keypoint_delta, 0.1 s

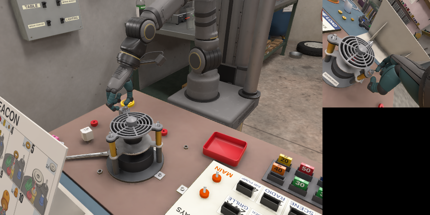R -115 340 556, 0 100 0, -64 0 -77, 9, tips 15 24 91, 14 55 92, 5 36 63. Base. Camera 470, -1 52 85, 100 2 0

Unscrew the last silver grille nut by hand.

R510501495497500496503500503t500501500i500499499m500500500 B500500500
